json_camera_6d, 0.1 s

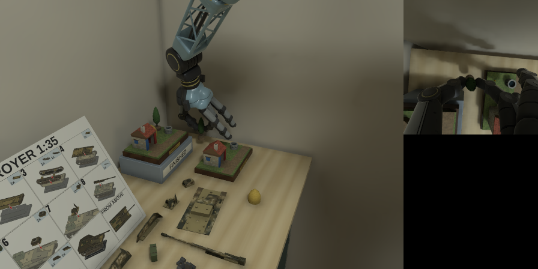R -2 -29 1190, 18 73 66, 92 12 -38, 16, tips 0 -21 175, 30 105 171, 0 18 177, -30 108 170. Camera 610, -1 -88 -47
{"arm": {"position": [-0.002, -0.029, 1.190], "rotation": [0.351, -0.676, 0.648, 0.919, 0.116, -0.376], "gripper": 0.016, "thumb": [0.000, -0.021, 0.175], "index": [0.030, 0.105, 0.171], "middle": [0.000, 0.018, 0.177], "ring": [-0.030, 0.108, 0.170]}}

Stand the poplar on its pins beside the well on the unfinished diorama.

{"arm": {"position": [-0.002, -0.030, 1.189], "rotation": [0.350, -0.676, 0.648, 0.919, 0.115, -0.377], "gripper": 0.001, "thumb": [0.000, -0.002, 0.167], "index": [0.030, 0.097, 0.175], "middle": [0.000, -0.012, 0.163], "ring": [-0.030, 0.109, 0.170]}}
